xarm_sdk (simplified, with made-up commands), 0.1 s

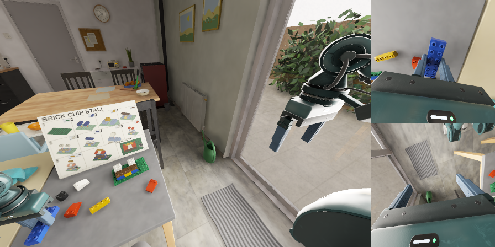R 274 -382 315, 0 0 -100, 0 100 0, 110. L 406 361 59, -1 -1 -100, 7 100 -1, 30. Base. Camera 114 -27 540, 80 -25 -54, -30 -95 0
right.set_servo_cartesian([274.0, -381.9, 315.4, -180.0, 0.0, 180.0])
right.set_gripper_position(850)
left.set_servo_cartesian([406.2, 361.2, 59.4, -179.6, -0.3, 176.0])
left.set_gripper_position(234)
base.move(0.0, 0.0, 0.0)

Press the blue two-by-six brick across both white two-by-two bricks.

right.set_servo_cartesian([274.0, -382.0, 315.2, -180.0, 0.0, 180.0])
left.set_servo_cartesian([441.9, 317.9, 68.3, -179.6, -0.4, 162.7])
left.set_gripper_position(151)
base.move(0.0, 0.1, 0.0)
